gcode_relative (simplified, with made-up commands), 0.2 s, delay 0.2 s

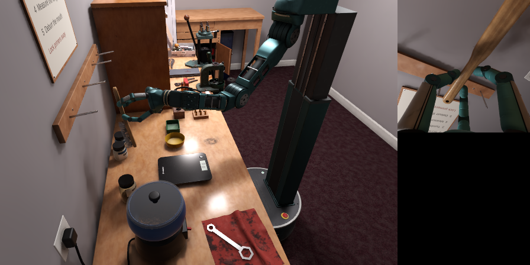R 771 230 314, 98 14 -13, -14 99 1, 34, tips 0 -17 155, 26 15 153, -26 15 153. Camera 635 1041 796, -14 -78 -61, -99 17 0

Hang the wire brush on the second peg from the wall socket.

G91 G1 X6.2 Y-7.7 Z13.3 A-0.3 B0.1 C-0.4 S19.7
